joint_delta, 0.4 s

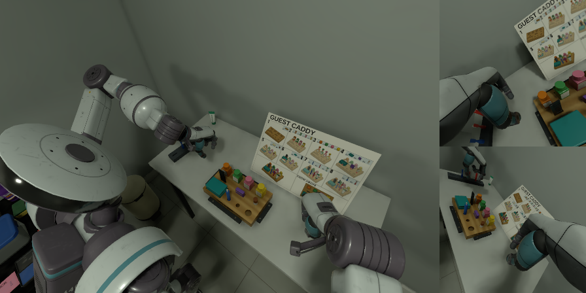R joints 87 114 -38 126 121 -57 -17, 494 -457 1031, 1 0 -100, 83 56 1, 4, tips 21 41 153, 24 76 155, 9 54 93. L joints 150 39 -99 137 69 -86 99, 576 23 964, 3 0 -100, -100 1 -3, 23, tips 21 -28 153, 22 -88 154, 9 -54 93. Torso joints 278. Camera 221 -454 1634, 45 50 -74, 63 -76 -13

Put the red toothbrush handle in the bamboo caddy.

R498499502499499498501499t500500500i500500500m500500500 L493647471464481568331499t500500500i500500500m499500500
